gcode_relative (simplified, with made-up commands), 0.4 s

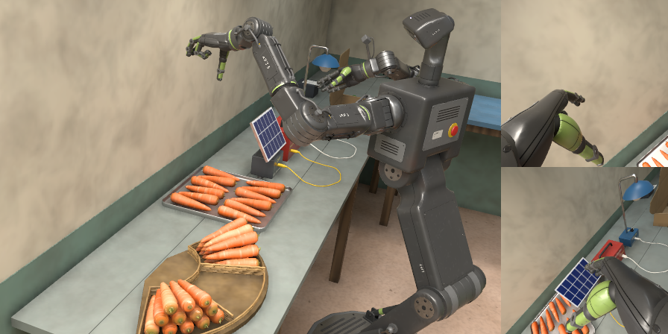R 416 10 388, 30 82 -49, 86 -45 -24, 96, tips 15 -12 123, 21 106 124, 4 106 125, -13 107 122, -28 104 102. L 422 550 506, 43 8 -90, -86 -27 -43, 96, tips 15 12 123, 23 -106 124, 6 -106 125, -10 -40 66, -21 -39 59. Base. Camera -881 1528 915, 67 -62 -41, -64 -76 9

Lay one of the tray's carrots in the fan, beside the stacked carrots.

T2 G91 G1 X26.7 Y26.3 Z-63.7 A6.4 B11.8 C-16.2 S96.0
